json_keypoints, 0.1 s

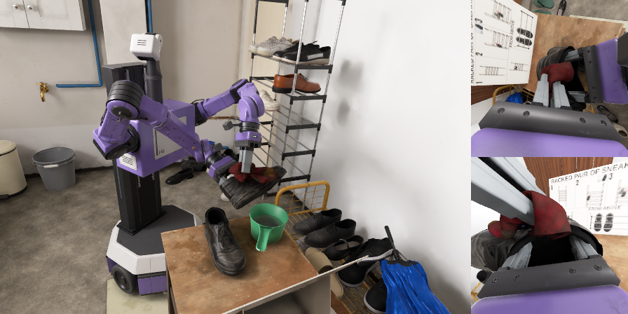R 544 -93 765, 94 -11 -32, -15 -98 -10, 75. L 546 -93 831, 20 -42 -89, -79 47 -40, 11. Base. Camera 951 -834 1277, -46 77 -43, 84 54 6
{"right": {"points": [431.5, -79.5, 803.5, 551.4, -46.2, 769.5, 537.1, -139.7, 760.2]}, "left": {"points": [522.1, -42.5, 936.9, 533.6, -85.7, 824.5, 558.0, -100.1, 836.8]}, "base": [0.0, 0.0, 0.000]}

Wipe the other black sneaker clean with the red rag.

{"right": {"points": [430.1, -80.1, 804.5, 551.6, -37.0, 772.4, 534.4, -148.9, 759.5]}, "left": {"points": [502.1, -107.7, 926.6, 516.3, -152.7, 815.5, 536.9, -164.9, 826.1]}, "base": [0.2, 0.0, 0.000]}
